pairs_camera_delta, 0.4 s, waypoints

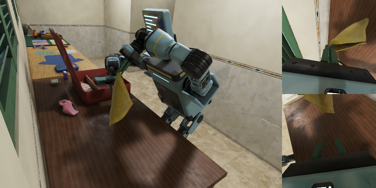R -167 -5 1092, 12 93 -34, -97 5 -22, 39. L -99 -110 802, -54 83 -15, 64 53 56, 4. Base. Camera 654, 6 -89 -45

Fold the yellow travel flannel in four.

R: position x=+0 y=+0 z=+0 | L: position x=+0 y=+0 z=+0 rotation rx=-0.1 ry=+0.0 rz=+0.1 grip=-1 | base forward=+0 left=+0 turn_left=+0.0
